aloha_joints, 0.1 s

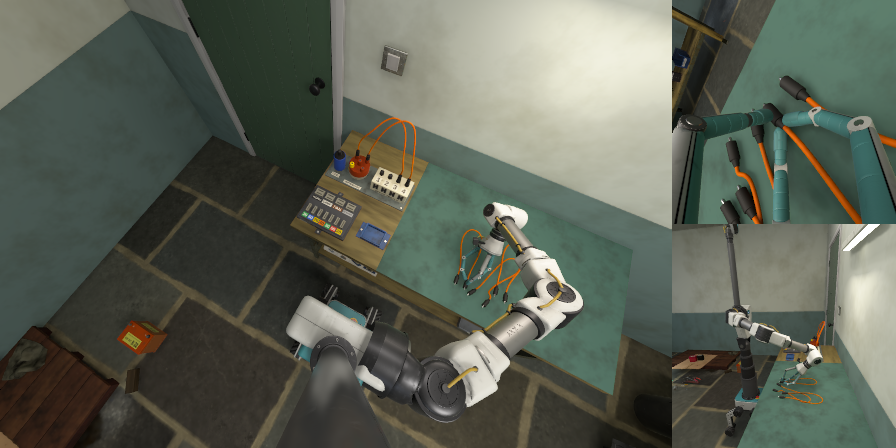R joints 82 39 -110 68 114 -105 26, 440 -365 12, -73 -1 -68, 68 1 -73, 12, tips 0 -21 199, 8 0 195, -8 0 195. Torso joints 390. Base. Camera 43 18 1069, 32 18 -93, 47 -88 -1
[1.425, 0.689, -1.925, 1.185, 1.984, -1.837, 0.449, 0.07, 0.000, -0.021, 0.199, 0.008, 0.000, 0.195, -0.008, 0.000, 0.195, 0.390, 0.000, 0.000, 0.000]

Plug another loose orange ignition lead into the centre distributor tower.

[1.452, 0.727, -1.920, 1.266, 1.967, -1.815, 0.448, 0.07, 0.000, -0.020, 0.199, -0.009, -0.003, 0.189, 0.009, -0.003, 0.189, 0.390, 0.000, 0.000, 0.000]
